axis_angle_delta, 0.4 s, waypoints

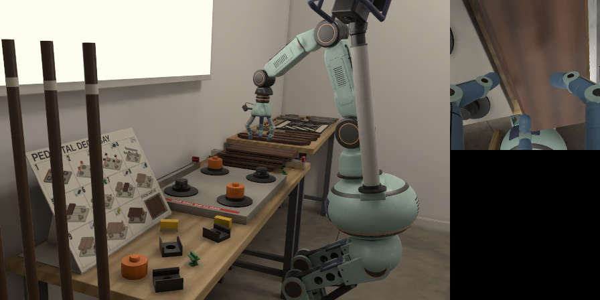R 364 -116 163, 1 2 -100, -74 -67 -2, 72, tips 0 -44 147, 38 22 146, -38 22 146. Base. Camera -94 1638 499, 32 -92 -22, -94 -34 5

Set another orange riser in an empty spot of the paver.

position: 1.8 -14.2 1.0; rotation: -0.08 0.02 -1.00 8.2; gripper: 7.2; thumb: 0.0 -0.1 0.0; index: 0.0 0.0 0.0; middle: 0.0 0.0 0.0
base: 0.0 0.0 0.0
